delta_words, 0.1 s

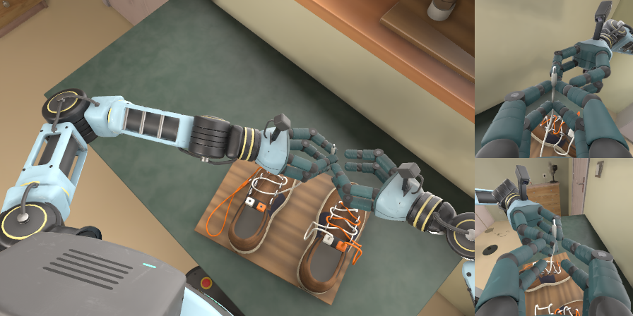R 156 646 241, -70 33 63, 69 11 71, 22, tips 19 -19 131, 19 19 131, -19 19 131, -19 -19 131. L 125 654 263, 96 28 -11, -6 -18 -98, 1, tips 18 8 131, 19 -9 131, -19 -8 132, -19 5 132. Base. Camera 1025, -6 92 38, 100 6 0

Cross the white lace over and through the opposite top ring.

R left 1 down 40 near 6 tipnear 8 cw 1 tipright 8 open 1t500500500i500500500m500500500r500500500 L right 3 up 8 tipaway 0 close 1t500493497i500511495m500513494r500487494 B500500500
